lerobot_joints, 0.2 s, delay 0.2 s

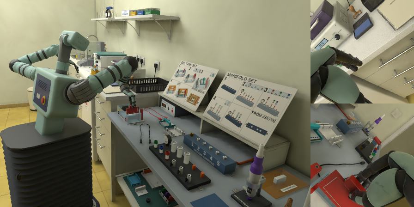R joints 127 33 -114 96 -123 138 -60, 473 -149 113, -3 -27 -96, -14 -95 28, 9, tips 14 29 103, 18 52 106, 3 50 105. L joints -54 77 93 126 128 -90 43, 326 456 246, 0 0 -100, -100 0 0, 81, tips 13 10 103, 18 -89 104, 3 -90 105. Torso joints 159. Base. Camera -369 -1247 596, 66 69 -32, 73 -68 5
{"right_j1.pos": 127.4, "right_j2.pos": 33.1, "right_j3.pos": -114.3, "right_j4.pos": 96.1, "right_j5.pos": -122.8, "right_j6.pos": 138.4, "right_j7.pos": -59.7, "right_grip.pos": 11, "right_thumb_x.pos": 13.8, "right_thumb_y.pos": 29.2, "right_thumb_z.pos": 103.4, "right_index_x.pos": 17.6, "right_index_y.pos": 51.6, "right_index_z.pos": 106.4, "right_middle_x.pos": 2.9, "right_middle_y.pos": 50.2, "right_middle_z.pos": 105.1, "left_j1.pos": -54.2, "left_j2.pos": 76.7, "left_j3.pos": 93.3, "left_j4.pos": 126.4, "left_j5.pos": 127.8, "left_j6.pos": -89.9, "left_j7.pos": 43.5, "left_grip.pos": 100, "left_thumb_x.pos": 12.7, "left_thumb_y.pos": 10.3, "left_thumb_z.pos": 103.3, "left_index_x.pos": 17.8, "left_index_y.pos": -89.0, "left_index_z.pos": 104.3, "left_middle_x.pos": 3.4, "left_middle_y.pos": -89.5, "left_middle_z.pos": 105.3, "t1.pos": 159.3, "forward.pos": 0.0, "left.pos": 0.0, "turn_left.pos": 0.0}

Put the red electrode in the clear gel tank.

{"right_j1.pos": 126.1, "right_j2.pos": 32.5, "right_j3.pos": -114.5, "right_j4.pos": 94.6, "right_j5.pos": -122.7, "right_j6.pos": 137.5, "right_j7.pos": -60.1, "right_grip.pos": 0, "right_thumb_x.pos": 14.1, "right_thumb_y.pos": 44.9, "right_thumb_z.pos": 97.1, "right_index_x.pos": 17.2, "right_index_y.pos": 45.0, "right_index_z.pos": 104.5, "right_middle_x.pos": 3.5, "right_middle_y.pos": 42.6, "right_middle_z.pos": 102.2, "left_j1.pos": -54.2, "left_j2.pos": 76.8, "left_j3.pos": 93.3, "left_j4.pos": 126.4, "left_j5.pos": 127.8, "left_j6.pos": -89.9, "left_j7.pos": 43.5, "left_grip.pos": 100, "left_thumb_x.pos": 12.7, "left_thumb_y.pos": 10.3, "left_thumb_z.pos": 103.3, "left_index_x.pos": 17.8, "left_index_y.pos": -89.0, "left_index_z.pos": 104.3, "left_middle_x.pos": 3.4, "left_middle_y.pos": -89.5, "left_middle_z.pos": 105.3, "t1.pos": 159.3, "forward.pos": 0.0, "left.pos": 0.3, "turn_left.pos": 0.0}
